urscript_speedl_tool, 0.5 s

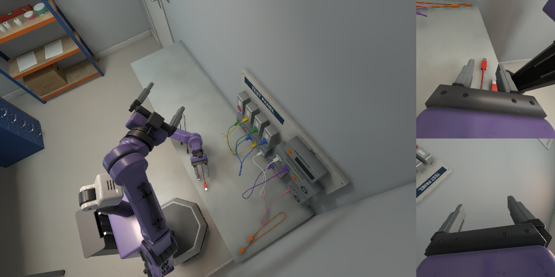R -172 450 353, 29 16 94, -67 -68 32, 94. L -168 1169 349, 15 50 -85, -98 0 -18, 50. Base. Camera 1235, -10 89 45, 99 12 0

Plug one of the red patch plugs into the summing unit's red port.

speedl(in_tool([0.000, 0.000, 0.000, 0.00, 0.00, 0.00]), a=5) # right
rq_move(0) # right
speedl(in_tool([-0.005, 0.001, 0.034, 0.00, 0.01, 0.00]), a=5) # left
rq_move(177) # left
set_base([0.000, 0.000, 0.000])
